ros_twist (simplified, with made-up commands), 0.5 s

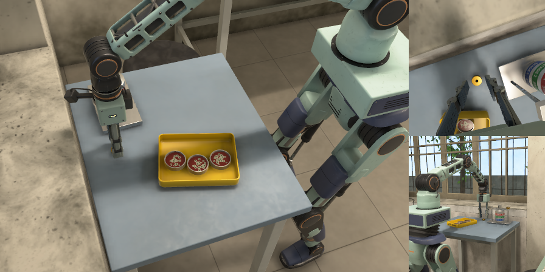R 680 -10 44, 1 -1 -100, -2 -100 1, 48. Base. Camera 733 699 929, -24 -58 -78, -95 32 5

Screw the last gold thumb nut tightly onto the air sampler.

twist: {linear: {x: 0.000, y: 0.000, z: -0.017}, angular: {x: 0.00, y: 0.00, z: 0.00}}
gripper: {position: 0.048}
cmd_vel: {linear: {x: 0.000, y: 0.000}, angular: {z: 0.000}}
